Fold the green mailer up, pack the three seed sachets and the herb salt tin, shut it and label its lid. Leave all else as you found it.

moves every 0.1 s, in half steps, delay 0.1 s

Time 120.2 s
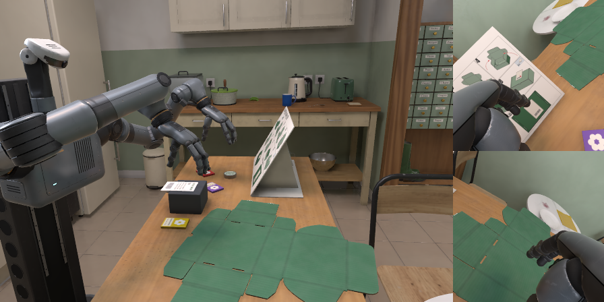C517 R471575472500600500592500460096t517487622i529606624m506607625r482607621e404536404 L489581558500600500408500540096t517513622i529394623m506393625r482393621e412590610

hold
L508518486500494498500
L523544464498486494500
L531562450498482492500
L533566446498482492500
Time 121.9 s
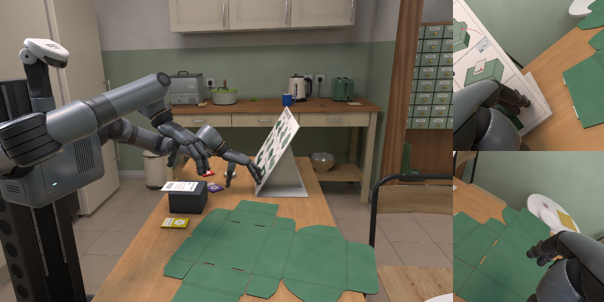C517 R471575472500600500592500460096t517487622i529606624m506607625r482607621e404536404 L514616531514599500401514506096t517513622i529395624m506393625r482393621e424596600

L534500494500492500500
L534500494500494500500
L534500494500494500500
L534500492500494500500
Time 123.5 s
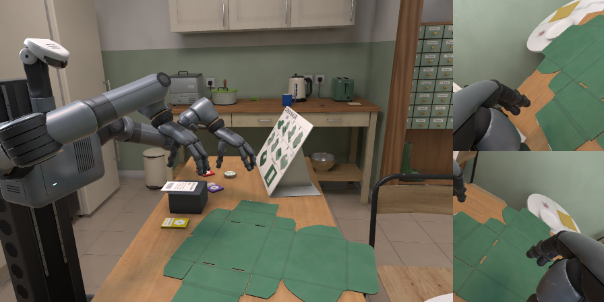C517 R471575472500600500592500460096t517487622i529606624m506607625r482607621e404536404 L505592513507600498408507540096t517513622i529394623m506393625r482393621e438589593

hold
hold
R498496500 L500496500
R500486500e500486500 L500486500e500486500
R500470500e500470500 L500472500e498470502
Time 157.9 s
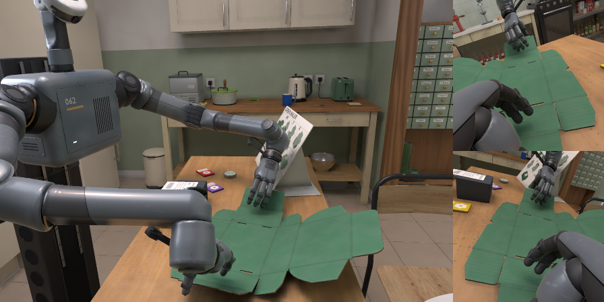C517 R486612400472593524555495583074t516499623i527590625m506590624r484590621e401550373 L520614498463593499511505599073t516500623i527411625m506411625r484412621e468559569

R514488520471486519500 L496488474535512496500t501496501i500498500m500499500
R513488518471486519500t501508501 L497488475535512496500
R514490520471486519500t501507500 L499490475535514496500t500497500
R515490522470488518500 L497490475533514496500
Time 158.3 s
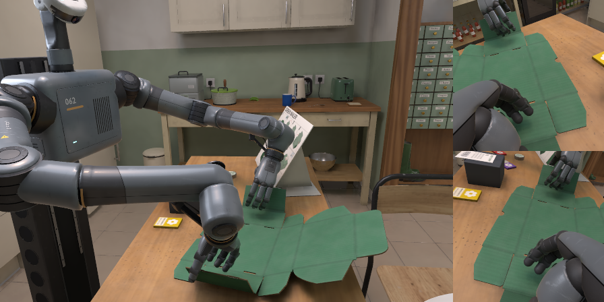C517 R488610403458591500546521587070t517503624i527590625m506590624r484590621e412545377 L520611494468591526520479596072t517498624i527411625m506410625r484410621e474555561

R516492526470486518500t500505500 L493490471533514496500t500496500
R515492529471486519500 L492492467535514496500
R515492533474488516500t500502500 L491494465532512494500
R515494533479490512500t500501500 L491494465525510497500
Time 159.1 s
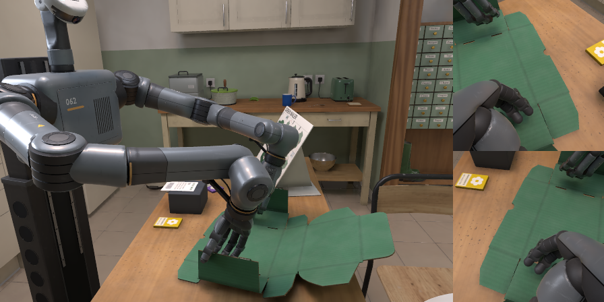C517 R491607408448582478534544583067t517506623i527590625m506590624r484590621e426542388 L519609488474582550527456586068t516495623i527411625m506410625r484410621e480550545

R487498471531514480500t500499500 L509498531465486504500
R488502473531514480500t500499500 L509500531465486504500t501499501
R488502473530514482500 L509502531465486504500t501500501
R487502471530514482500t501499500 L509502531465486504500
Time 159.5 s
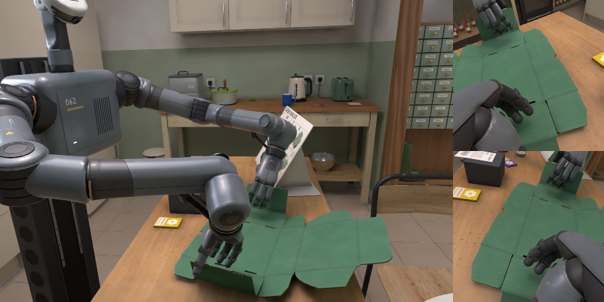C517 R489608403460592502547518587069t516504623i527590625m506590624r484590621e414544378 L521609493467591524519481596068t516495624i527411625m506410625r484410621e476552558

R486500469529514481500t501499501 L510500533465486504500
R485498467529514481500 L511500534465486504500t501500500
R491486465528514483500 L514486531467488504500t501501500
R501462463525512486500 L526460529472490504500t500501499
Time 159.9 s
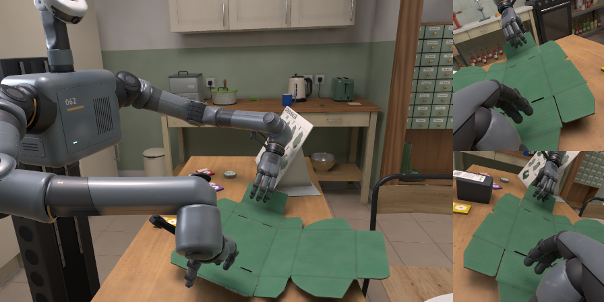C517 R487607397474593526556493582070t517503624i527590625m506590624r484590621e403547373 L523609499463593496509507599068t517495624i527411625m506410625r484410621e471556568

R517436472514506492500t500500499 L533434513484494502500
R534416489496498501500e531462503 L531416486504502500500
R528420513485500506500e520456497 L525424469518510496500
R493452539484514497500e455462472 L513460467518518487500
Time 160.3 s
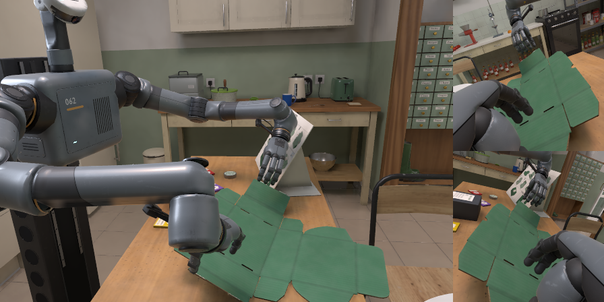C517 R492592393479593531558486580070t517503624i528590625m506590624r484590621e403544372 L529594499463592490508514599069t517496623i527411625m506410625r484410621e472553568

R461476555486526490500e405470459 L502490471516524481500
R445482565486530486500e394464463 L496498474515526477500
R445482570487530483500 L498498473515528477500
R448486571487532483500 L502502471515528477500
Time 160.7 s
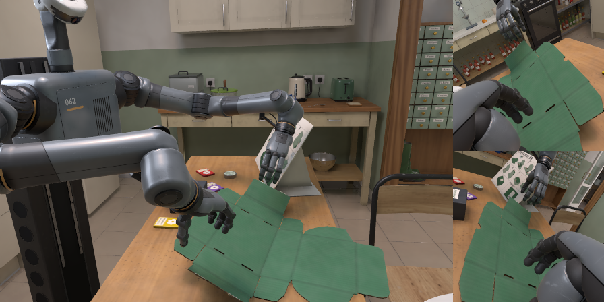C517 R484587405491597524571490569070t517503623i527590625m506590624r484590621e389536365 L530591494477597507526499597069t517496623i527411625m506410625r484410621e477548561

R451486570487530483500 L505502473515526477500
R453488569487530483500 L503502473513526478500
R458488565490528485500 L502500476513526478500
R470492556495522487500 L499502479511520483500
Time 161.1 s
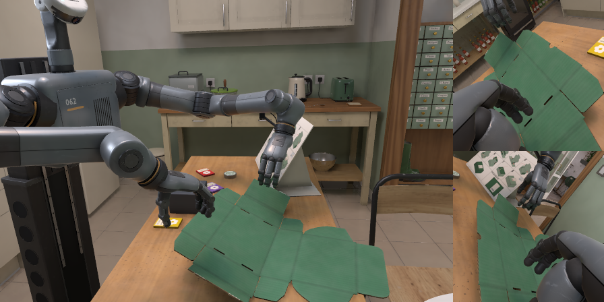C517 R474584418507599514584487552070t517503623i527590625m506590624r484590621e372526362 L532592488495598520543484589069t517496623i527411625m506410625r484410621e479546555

R483498541496518491500e485522499 L501502485508516488500
R491502538497514493500e490556502 L501502487507514489500e502498489
R494502536499514492500e485612510 L501502487507512489500e504490492
R498500539498508490500e489672534 L498502490505510492500
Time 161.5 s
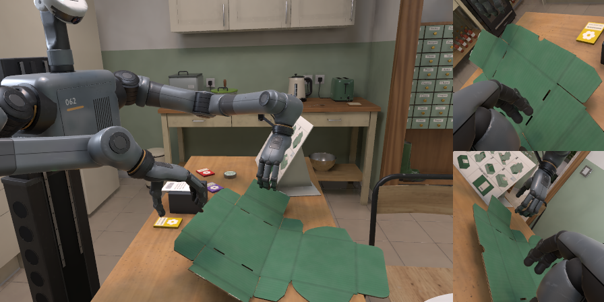C517 R471584428515598510589482542070t517503623i527590625m506590624r484590621e367530363 L532592485508596526551474582069t517496623i527411625m506410625r484410621e480545551

R503498531496504491500e496704568 L500498494504508494500
R500500506498510494500e489704607 L500500496504506494500
R495506493499514498500e486674627 L502502495502506495500
R496508500499510498500e498628625 L500500496502506495500
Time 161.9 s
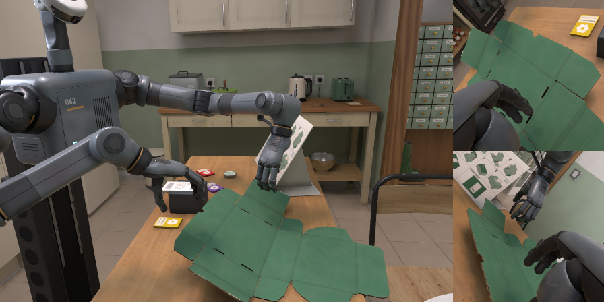C517 R471584432521597509591477536070t517503623i527590625m506590624r484590621e365570376 L533592484514595529554468578069t517496623i527411625m506410625r484410621e481543550

R497506510499508498500e509596621 L499500496502506495500
R499506513499508498500e510572612 L500500496503504497500
R499506515499506498500e507550592 L500500494503504497500
R499504515499506496500e504532573 L500500494502506495500
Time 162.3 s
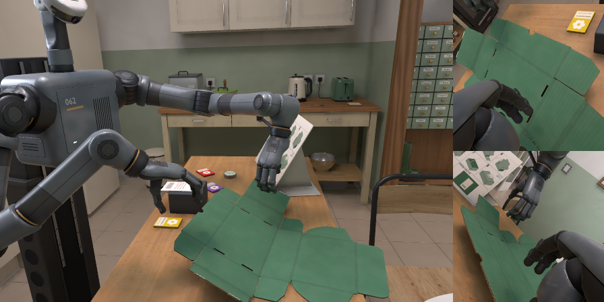C517 R470585433523597507592476530070t517503623i527590625m506590624r484590621e364593402 L533592483518594531556465575069t517496623i527411625m506410625r484410621e481543549

R501506519499510496500e496524568 L499500492505510492500
R503514535499520492500e480518565 L501502485510518486500
R508524548501530485500e463514567 L501502480511520483500
R510528556502534482500e458510569 L500502487507512489500
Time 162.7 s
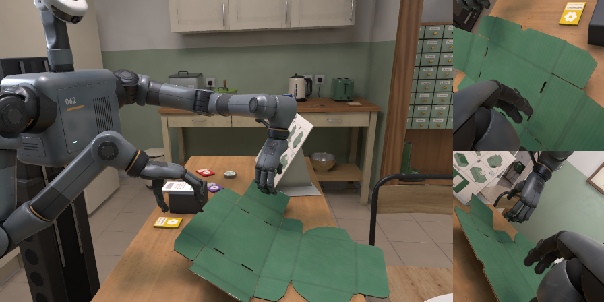C517 R471588439529596504594471519070t517503623i527590625m506590624r484590621e363598418 L533593480529590533560456567069t517496623i527411625m506410625r484410621e481543547

R511528558502534482500e463504561 L499498496503504497500
R511528558502532482500e469500548 L500500500
R511526551500528483500e480500531
R507514529500516489500e492500512
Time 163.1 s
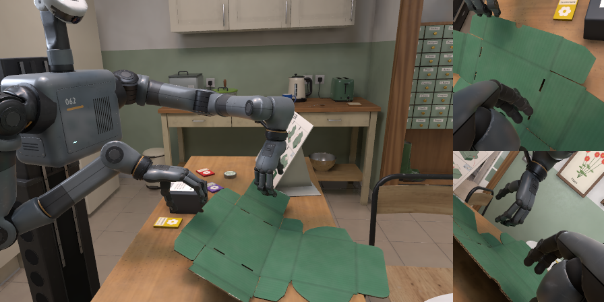C517 R474594451541591498591459495070t517503623i527590625m506590624r484590621e355599431 L534593479532588534561453564069t517496623i527411625m506410625r484410621e482542545

hold
hold
hold
hold
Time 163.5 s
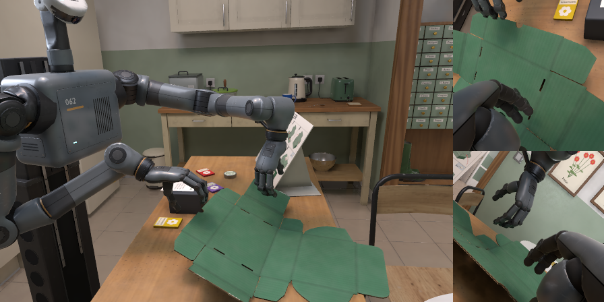C517 R474595453543590496590456491070t517503623i528590625m506590624r484590621e354599432 L534593479532588534561453564069t517496623i527411625m506410625r484410621e482542545

hold
L501500502
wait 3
Lt508496501i501494499m500498500
Lt537475498i502479495m500486501r499494500
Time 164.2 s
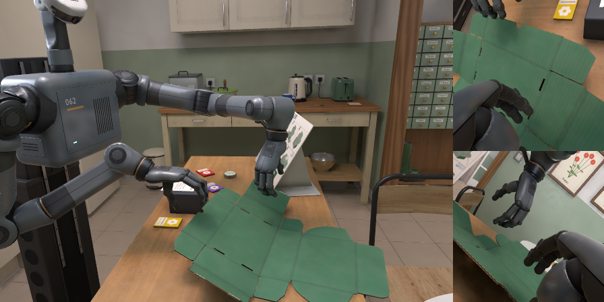C517 R474595453543590496590456491070t517503623i527590625m506590624r484590621e354599432 L534593479532588534561453564069t517496623i527411625m506410625r484410621e482542545

Lt555449484i504460484m500467497r498480497
Lt548428465i504459478m500447483r496459487
Lt510423454i503473482m500457481r496455479
Lt486444463i502487489m500470481r497468480
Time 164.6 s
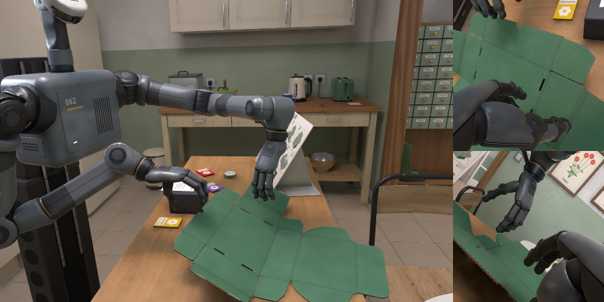C517 R474595453543590496590456491070t517503623i527590625m506590624r484590621e354599432 L534593479532588534561453564061t572453611i531375612m506378622r482390619e482542545

Lt480470481i501491491m500488489
Lm500494494r499494494
Rt500502500i500498500m500499500 Lt495497499m500498497
R507506497500502500500t500508500i499493500m500493500r501494500e508500486
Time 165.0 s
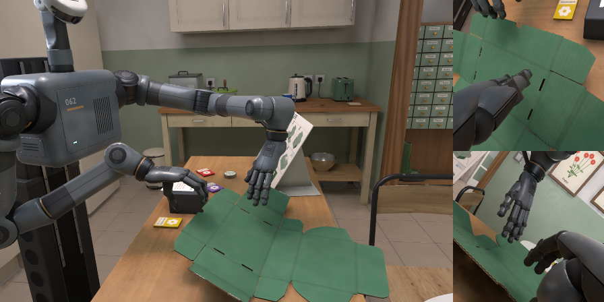C517 R474595453543590496590456491070t517503623i527590625m506590624r484590621e354599432 L534593479532588534561453564028t561398575i533359598m506349603r478357599e482542545

R517514494t500513500i499488500m500488500r501489500e518500468 Lt499499499r500500499
R521520492t500508500i500496500m500498500r501493500e520500469 Lr500501500
R522520492t499500500i500499500m500499500r500498500 L501502497
R521514492t500502500i500497500m500497500r500498500 L503524480t499500500r500501500
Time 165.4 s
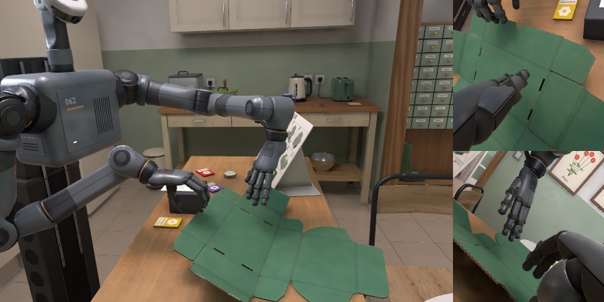C517 R477597452543590495590457490051t517513623i527581625m506581625r484582621e357599428 L534593479532588534561453564028t559397574i533357596m506347601r478357599e482542545

R519510493t500510499i499492499r500496500 L505556456r500501500
R519510493t500499500i500499500m500499500r500499500 L507574440500502500500r500497496
R518510491t500501500i500499500m500498500r500497500 L508578437
R517510494m500498500 L505566456
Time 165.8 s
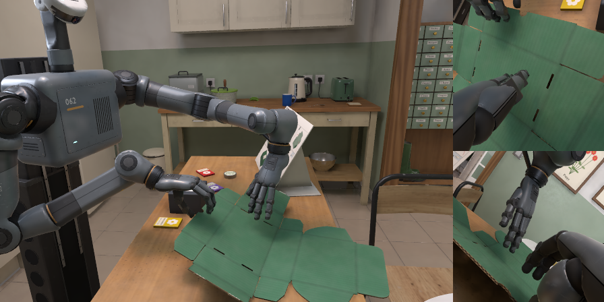C517 R481600451543590495590457490043t517518623i526577624m506579625r485579621e360600427 L535603472532588534562453563028t558397574i533357596m506347601r479361603e481546536

R517510494 L500552478
R512512498 L500538496
R504516500 L501536502
R504522499t500505500 L501538502
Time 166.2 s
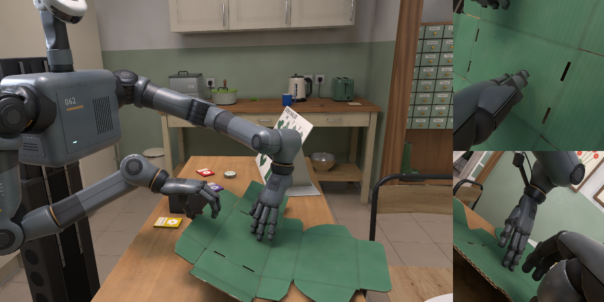C517 R484603450543590496590457490049t516512623i526578625m506578625r485578621e362600427 L536613465532589533562454564029t558397574i533357596m506346600r479359601e479549527

R504522499501500502500t501507500 L503540501
R504522499t501509500 L503542501m500502503
R504522499501500502500t502511500 L503542501
R504522499t502511500 L500536500
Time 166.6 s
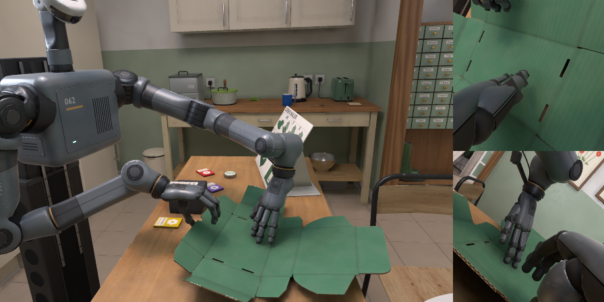C517 R484607450542590495590457490051t516510624i526578625m506578625r485578621e361600427 L537617466530591529563458565031t558397574i533357596m506342595r479359601e479550526

R504520499501500502500t502511500 Lm500505508
R504520499t502511499 L499524498m500506509
R504520499501500502500 Lm500509512r500497495
R513508495500500506500t502509499 Lm500511513r500496495
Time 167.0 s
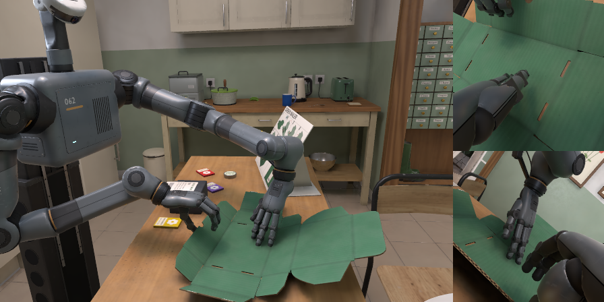C517 R484612450542591495590458490046t516515624i526578625m506578625r485578621e359600427 L537619466530591528564459565031t558397574i533357596m506342595r478359601e478551526

R529492491502500510500 L500524500m500511513r500496494
R538484488502500512500 L503524501m500511512r500497495
R540484487503500514500e563498474 Lm500511512r500501500
R540486487501500515500e567492458 Lm500512512
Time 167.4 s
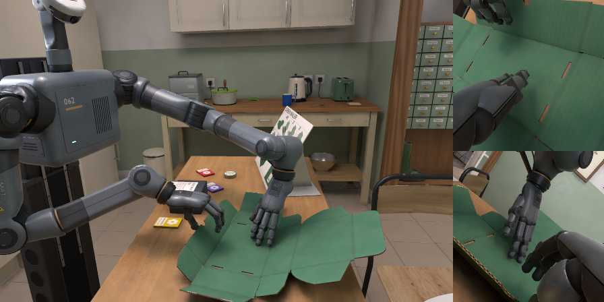C517 R487612449536593496593464490044t518517624i526578625m506578625r485578621e366600427 L536618466530591528564460565030t558397574i533357596m506344597r478358600e478551525

R541490484501500515500t500506499e566490465 Lr500501500
R543494484502500512500 Lm500512513r499495494
R543500484502500510500 Lm500511512r499494493
R543504484500500506500t499505500 Lr499494492
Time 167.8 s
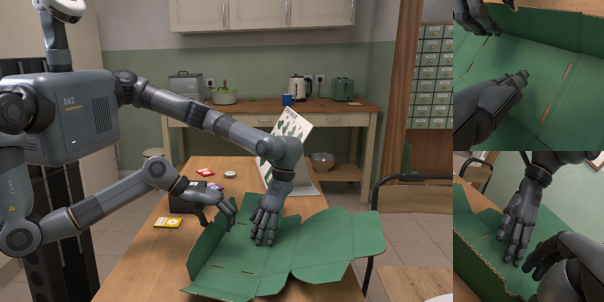C517 R494609446527596497596473489043t518518623i526578625m506578625r485578621e379599420 L536618465530592527564460565030t558397574i533357596m506345598r479361603e478551525

R541508484t499504500 Lm500512513r500497495
R539512483 Lm500514515r500501500
R535516485499500496500t499503500 Lm500515516
R529520487500500494500 Lm500513514r500501500
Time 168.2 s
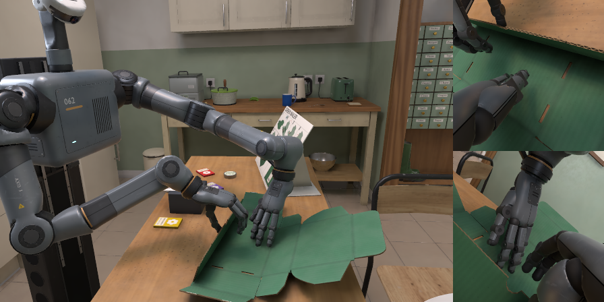C517 R502610444524597498596476489043t518518624i526578625m506578625r485578621e386597420 L536619466530592527564460565030t558397574i533357596m506344597r478358600e478551525

R526522488499500492500 Lm500514515r500496495
R521522488498500490500t499503500 Lm500515516
R519522489497500486500 Lr499494493
R515524490498500490500 Lm500517517r500496495
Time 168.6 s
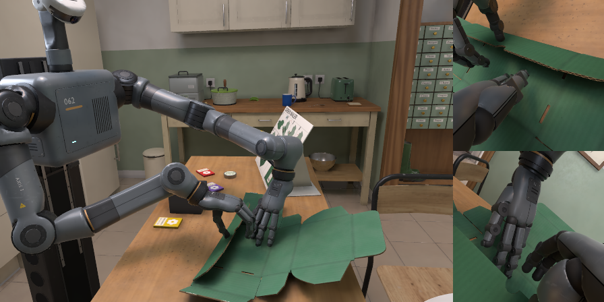C517 R506612442530595497595470489046t517515624i526578625m506578625r485578621e386597420 L536618465530592527564460566030t558397574i533357596m506345598r479360602e478551525

Rt498507499
Rt498508499 Lr500501500
Lm500515514r500501500
Rt498509499 Lr500497496
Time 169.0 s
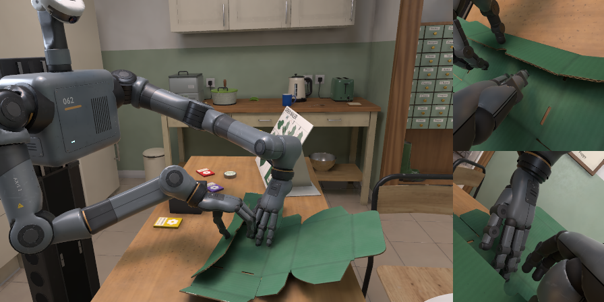C517 R507612442533594497594466489048t517513624i526578625m506578625r485578621e386597420 L536618465530591527563460566029t558397574i533357596m506346601r479359601e478551525

R500514494499500503500t498510499
R485502501500500511500 Lm500516515
R477492507500498513500
R468484512502498510500 Lm500517516
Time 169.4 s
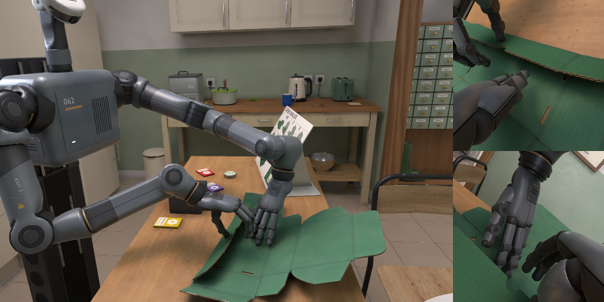C517 R505612442529596497595471489042t517519623i526578625m506578625r485578621e385597420 L536618465529592527564460566029t558397574i533357596m506346600r479359602e478551525

R460488513
R458496514500500500500t500501500 Lm500518517
R457506510498498494500t500500501
R456512502498496490500t501498501e436504488 Lm500518517
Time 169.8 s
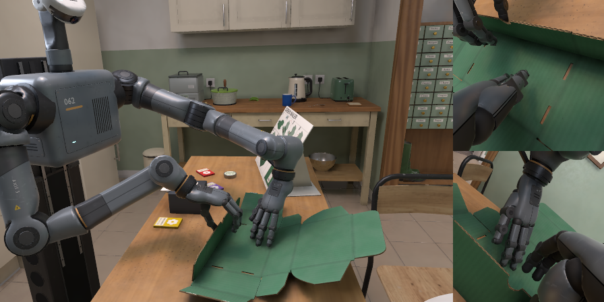C517 R496609446526597497596474489039t516522623i526578625m506578625r485578621e380598421 L536618465529592527564460565029t558397574i533357596m506346600r479359601e478551525

R459514475500490494500t501496501e435494464
R463516441500482500500t501496500e444482438 Lm500519517
R466516421500478504500t501496500e448472419 Lm500519517
R468516416500476506500
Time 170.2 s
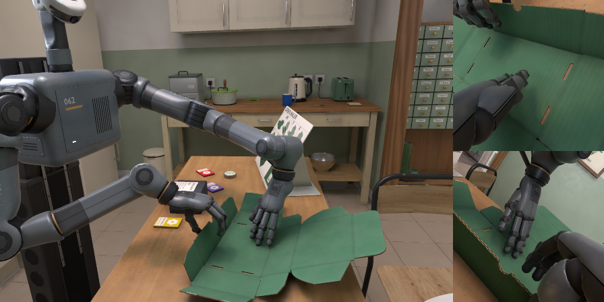C517 R486611441530595498595470497042t516519624i526578625m506578625r485578621e367597414 L536618465529592527564460565029t558397574i533357596m506346600r479359601e478551525

R469516418501476508500 Lm500519517
R468516420500476506500
R478512442501484504500
hold
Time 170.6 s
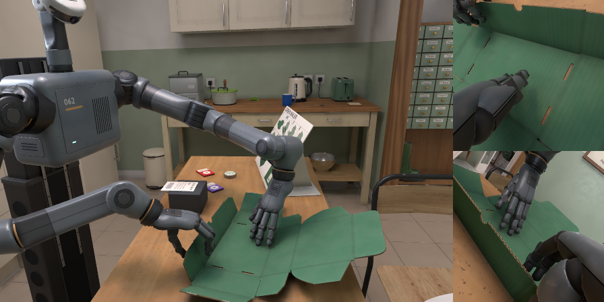C517 R478614423527596503595473514045t517516624i526578625m506578625r485578621e357587395 L536618465529592527565461565028t558397574i533357596m506347601r479359601e478551525

hold
hold
Lm500519517
hold
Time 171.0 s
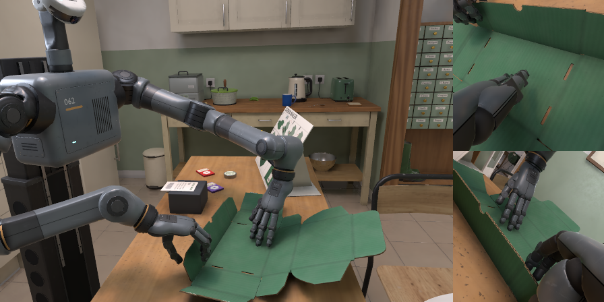C517 R477614420526596504595474516045t517516624i526578625m506578625r485578621e356585392 L536618465529592527565461565028t558397574i533357596m506347601r479359601e478551525

R507508497
R510508498
R508506499
hold
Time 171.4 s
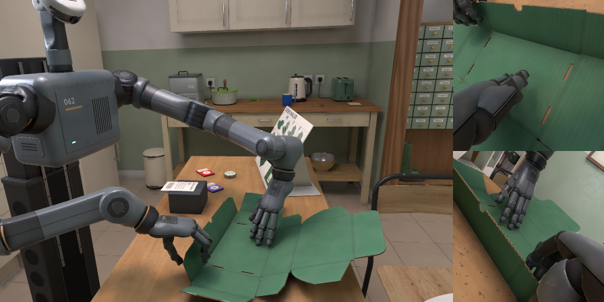C517 R477615420526596504595474516045t517516624i526578625m506578625r485578621e356585393 L536618465529592527565461565028t558397574i533357596m506347601r479359601e478551525

hold
R520502486499494503500
R538498475499490503500
R549494477500484504500 Lm500519518
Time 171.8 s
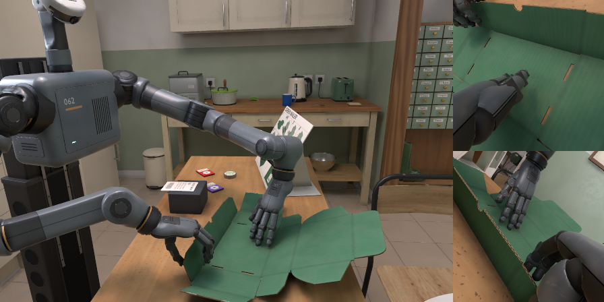C517 R480614419525597504595474519045t517516624i526578625m506578625r485578621e358585391 L536618465529592527564461566028t558397574i533357596m506347601r478359601e478551525

R551490487500478506500 Lm500520518
R552486497498476507500
R552486508498476507500t499501500 Lm500518517
R548488520500480504500 Lm500518516
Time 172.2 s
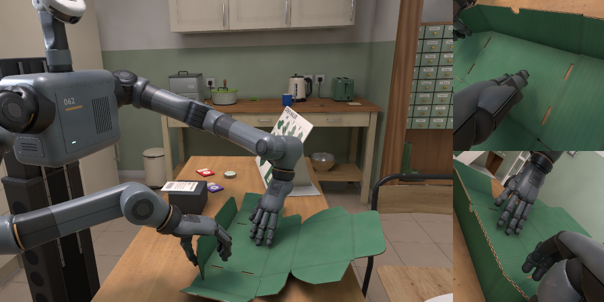C517 R489612417520598507592478534047t517514624i526578625m506578625r485578621e370578383 L536618465529592527565461565028t558397574i533357596m506347602r478359601e478551525

R544490526500484500500t499503500
R535492536 Lm500518516
R526492541t500504499
R513494546502500499500t501504499 Lm500518516
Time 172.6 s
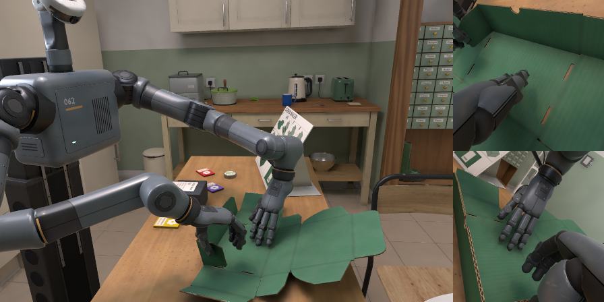C517 R497609424519598509588479542047t516514624i526578625m506578625r485578621e381576382 L536618465529592527565461565028t558397574i533357596m506347602r478359601e478551525

R505496547
R494500547503500497500t502503500
R488504543504500494500 Lm500519516
R486508535504500494500
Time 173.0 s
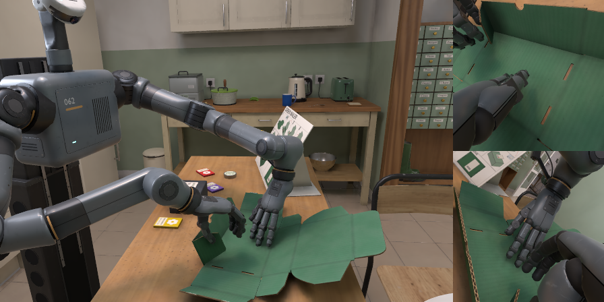C517 R496608434521597510588477542044t516517623i526578625m506578625r485578621e383579386 L536618465529592527565461565028t558397574i533357596m506347601r478359601e478551525

R485514527502500495500
R485516523502500495500
R489514517t501500500 Lr500501500
R508500493501500502500t501499500 Lr500497496
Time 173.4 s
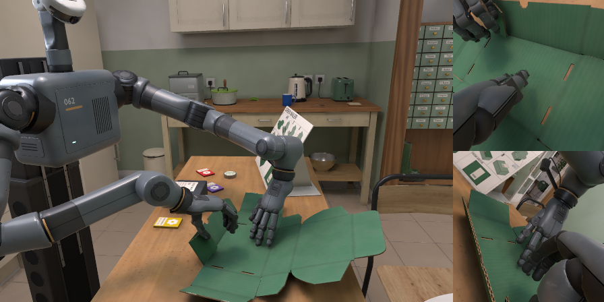C517 R492610440525596512586472542043t517518623i526578625m506578625r485578621e379583389 L536618465529592527565461565028t558397574i533357596m506347601r478359601e478551525

R527484464498500507500
R527464452497500510500t501498501
R516450458496500508500t500498500
R499448475498504505500
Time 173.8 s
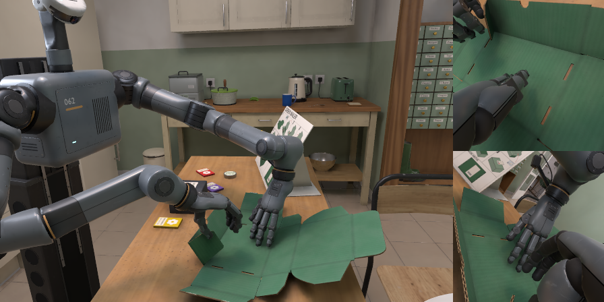C517 R495604433521597511587476542044t518517624i526578625m506578625r485578621e382580385 L536618465529592527565461565028t558397574i533357596m506347601r479359601e478551525

R483460496498508505500t499499500 Lm500519517
R471492524499514503500
R466526547501520497500
R468544552502520495500
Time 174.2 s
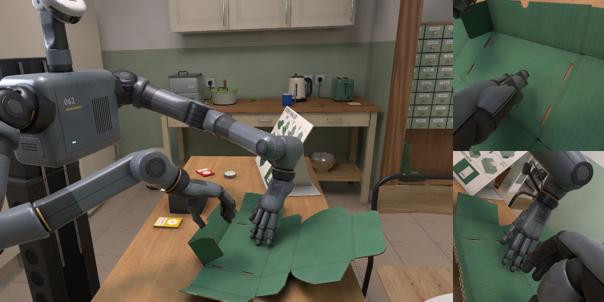C517 R490598435520598508591478536045t517516624i526578625m506578625r485578621e381578384 L536618465529592527565461565028t558397574i533357596m506347601r478359601e478551525

R474550544501516497500
R488558526
R505562507500502500500 Lm500520518
R518548496
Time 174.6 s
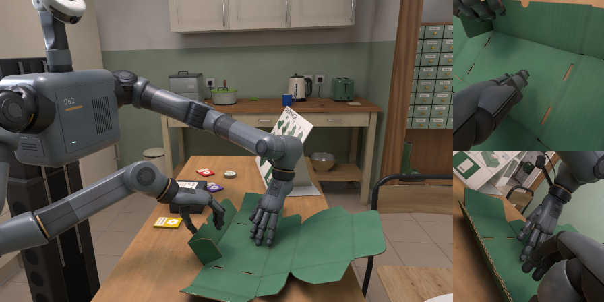C517 R484609443523597507593476527046t517515624i526578625m506578625r485578621e373587393 L536618465529592527564460566028t558397574i533357596m506347601r478359601e478551525

R526526490t500501500
R530504489 Lr500501500
R530492489 Lr500497496
R529490491
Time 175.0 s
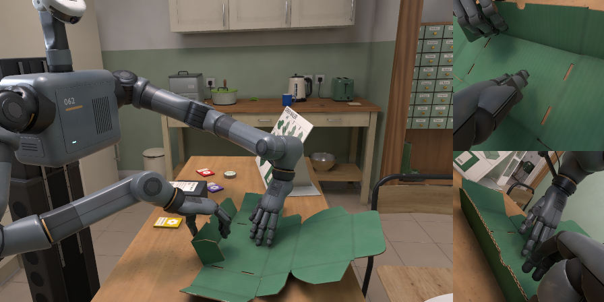C517 R489612441524597507593476527046t517515624i526578625m506578625r485578621e375587394 L536618465529592527565461565028t558397574i533357596m506347601r479360603e478551525

R529492491
R526496490
R524496491t500502500
R507500497
